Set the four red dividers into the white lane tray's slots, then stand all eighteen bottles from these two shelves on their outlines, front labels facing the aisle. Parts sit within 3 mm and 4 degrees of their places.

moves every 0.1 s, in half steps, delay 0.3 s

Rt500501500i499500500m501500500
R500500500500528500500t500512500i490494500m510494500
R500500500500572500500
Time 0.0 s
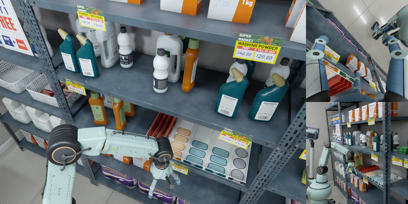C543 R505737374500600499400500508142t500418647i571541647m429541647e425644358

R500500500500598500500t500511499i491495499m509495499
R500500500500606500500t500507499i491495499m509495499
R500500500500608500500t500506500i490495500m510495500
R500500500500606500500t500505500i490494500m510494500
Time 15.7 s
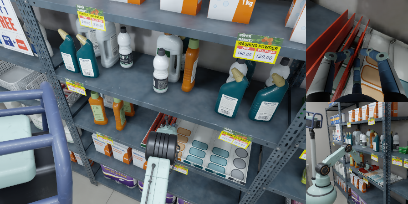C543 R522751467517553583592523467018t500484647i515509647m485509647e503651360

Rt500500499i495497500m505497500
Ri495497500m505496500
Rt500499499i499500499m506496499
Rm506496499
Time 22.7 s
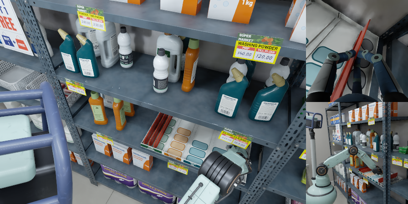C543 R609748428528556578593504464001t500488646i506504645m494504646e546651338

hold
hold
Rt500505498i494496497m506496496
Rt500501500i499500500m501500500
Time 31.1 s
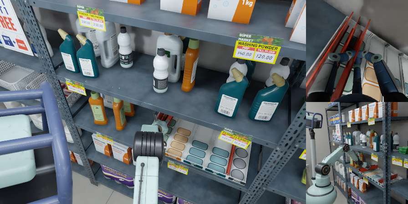C543 R514746471534556576591500459001t500489647i506504646m494504646e492651361

R544498481
R545500479
R545500479
R546500481
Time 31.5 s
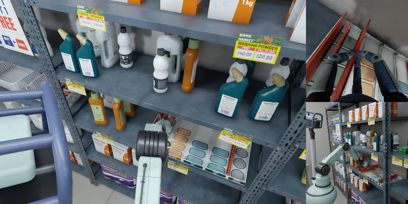C543 R519743468534556576591500459001t500489647i506504646m494504646e495647359

R546500481
R544500481
R544498481
R545500479
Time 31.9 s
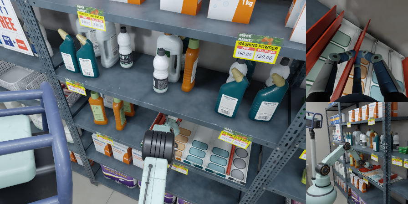C543 R530743463534556576591500459001t500489647i506504646m494504646e501645357

R545500479
R546498481
R544500481
R544500481
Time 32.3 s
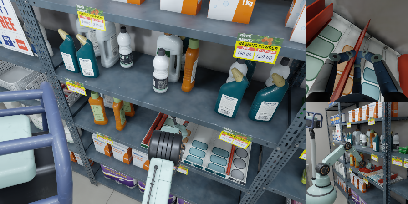C543 R540743459534556576591500459001t500489647i506504646m494504646e507644355

R545500479
R544498481
R544498481
R544500481
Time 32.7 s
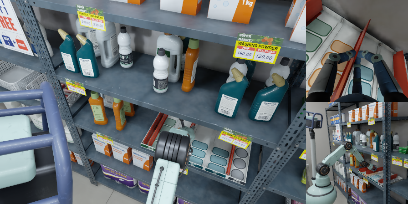C543 R550743454534556576591500459001t500489647i506504646m494504646e512643353

R544500481
R542500480
R542500480
R542500480
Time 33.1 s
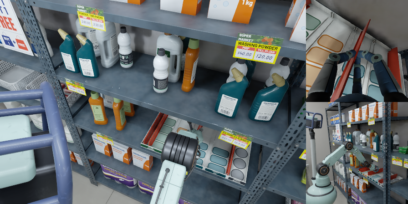C543 R560743450534556576591500459001t500489647i506504646m494504646e517642351

R542500480
R544500481
R542500480
R536500484
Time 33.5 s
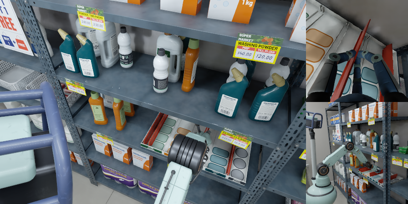C543 R570743445534556575591500459001t500489647i506504646m494504646e523642348

R527498489
hold
R502500498
hold
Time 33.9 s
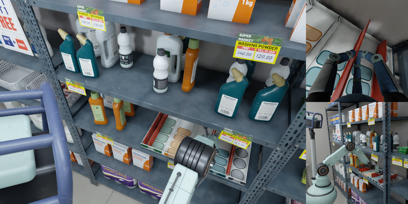C543 R579743441534556575591500459001t500489647i506504646m494504646e528643346

hold
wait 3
R502500498502496502500
R502502498503494506500
R504506498505494509500
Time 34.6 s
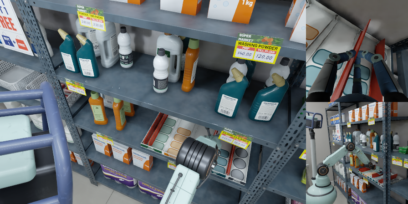C543 R580743441534556575591500459001t500489647i506504646m494504646e528643346

R504506496505494511500
R502510496503496508500
R500514498502498504500
R500518500
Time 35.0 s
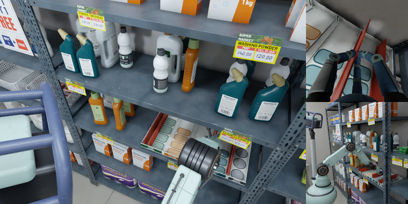C543 R581744440529556578593504462001t500489647i506504646m494504646e530644345

R500520500
R500520500
R500520500
R500512500
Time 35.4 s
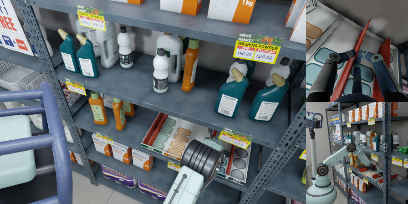C543 R581747440525556579593508464001t500489647i506504646m494504646e532646345

hold
hold
hold
Rt500506497i494496496m507496496
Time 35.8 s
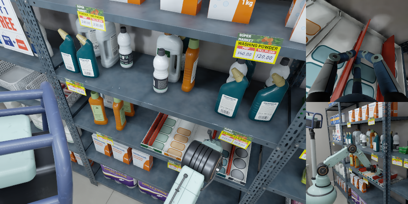C543 R581751440525556579593508464001t500489647i506504646m494504646e533649347

Rt500499500i499500500m501500500
Rt500498500i502501500m498501500
Rt500496500i504502500m496502500
Rt500491500i509505500m490505500
Ri509505500
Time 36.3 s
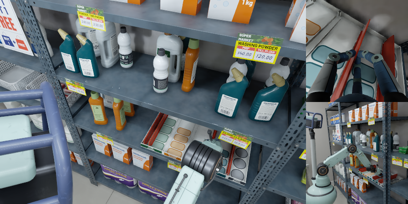C543 R581751440526556579593508464003t500487647i506504646m493505647e533649347

Rt500496500m493503500
hold
hold
Rt500501500
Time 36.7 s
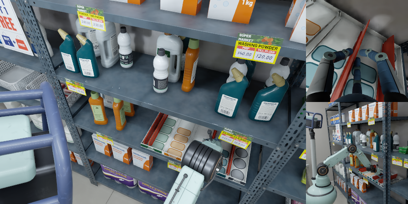C543 R581751440526556579593508464021t500479647i514509646m485509647e533649347

R498492496498500498500
R497474490497504494500
R492458483497508490500
R484454480495508489500
R471460485497504494500
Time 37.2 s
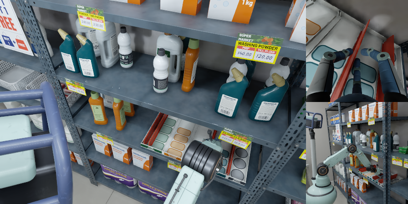C543 R581750440526556579593507464023t500480647i516510646m483510647e533648346

R454470493498502496500
R437484509
R423496528
R415500539
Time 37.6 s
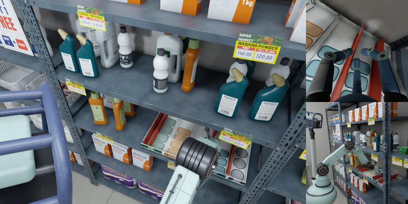C543 R577741436533556576592500460023t500480647i516510646m483510647e527639343

R411502543
R407500544
R407500544
R407500542
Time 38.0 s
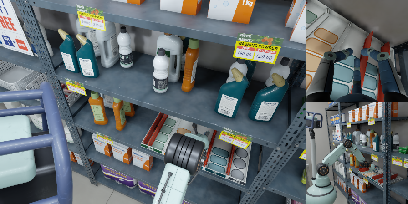C543 R561739441534556576591500459023t500480647i516510646m483510647e518636345

R407502542
R407502544
R407502544
R409500542
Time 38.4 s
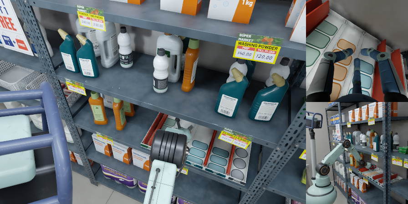C543 R540739451534556576591500459023t500480647i516510646m483510647e506637350

R407500542
R419502539
R440506536
R466508535
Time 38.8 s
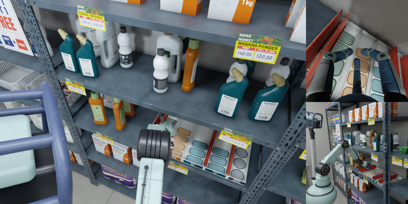C543 R520739461534555576591500459023t500480647i516510646m483510647e495641355

R490512533
R505510525
R505506511
hold
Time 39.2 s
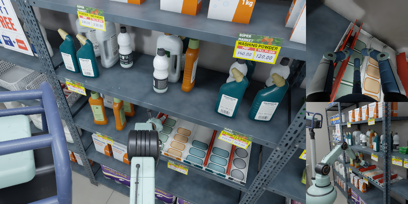C543 R506740469534555576591500459023t500480647i516510646m483510647e488646359

R500500500
hold
hold
hold
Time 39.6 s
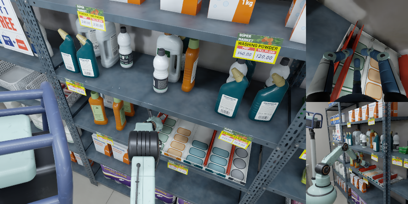C543 R507742472534555576591500459023t500480647i516510646m483510647e488649361

hold
R502504500503498506500
R504508502507496513500
R506510503508496515500
R508512503508494519500
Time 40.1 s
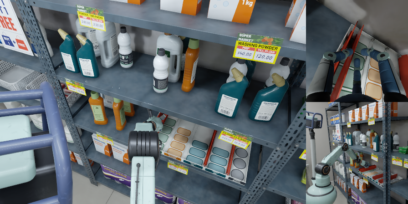C543 R507742473533555577592501460023t500480647i516510646m483510647e488649361

R508512503508494519500
R506514501506494517500
R502518500505496513500
R500520502
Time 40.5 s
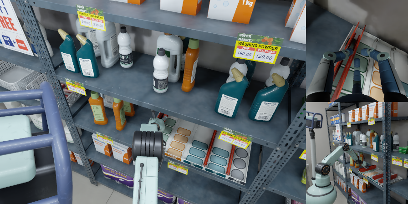C543 R508744473523554581592515464023t500480647i516510646m483510647e492650361

R500524502502498502500
R500526500
R502516498
hold
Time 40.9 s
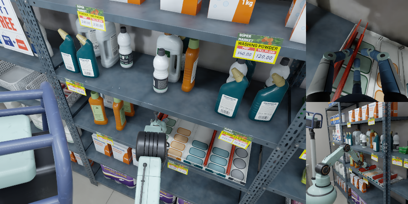C543 R508748473518553583591522466023t500480647i516510646m483510647e494652362

R500500500
hold
hold
hold
Rt500506500i497498501m505497500
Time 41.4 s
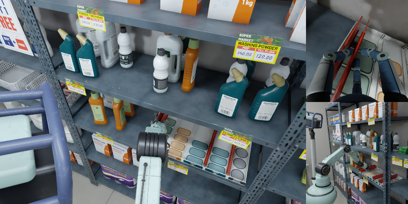C543 R508751473517553583592523467023t500480647i516510646m483510647e495654363

hold
Rt500506500i496497500
Rt500506500i495497500m505497500
Rt500506500i495497500m505497500
Rt500504500i495497500m505497500
Rt500500499i495497499m506496499
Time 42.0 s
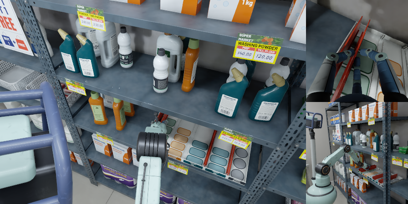C543 R508751473517553583592523467014t500486647i514508647m487507647e495654363

Ri499499500m506495499
Rt500508497i495497497m506495496
Rt500513495i490494494m510493493
Rt500515493i486492491m513491489
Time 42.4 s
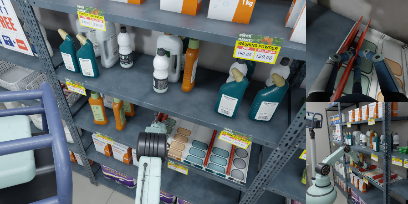C543 R508751473517553583592523467006t500488648i509506647m491507648e495654363

hold
R500500500498502496500i488491492m512490491
R498500500495504491500t500512494
R496498502493504487500m511491492
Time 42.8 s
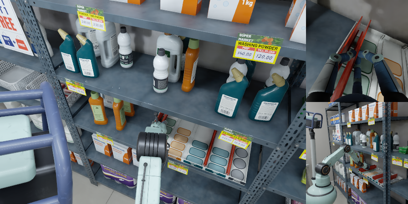C543 R508751473517553583592523467002t500490647i507505646m494506647e495654363

R496498502494506485500
R496498502492506483500
R496500502492506483500
R496496502492504485500
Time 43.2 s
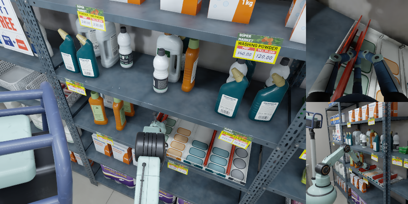C543 R508751473522555581592516464001t500490647i506505646m494506646e493654363

R498490500493504489500
R500480500
R500468500
R504468496
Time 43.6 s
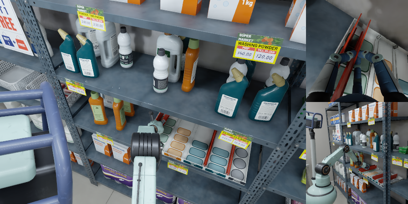C543 R508751474531556577592503460001t500490647i506505646m494506646e489655364

R515476492
R528488487
R538494484
R544498481
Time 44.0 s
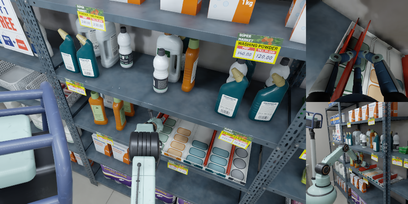C543 R508745474534556576591500459001t500490647i506505646m494506646e489652362

R547500479
R547502479
R544500481t500513493m511491493
R544500481
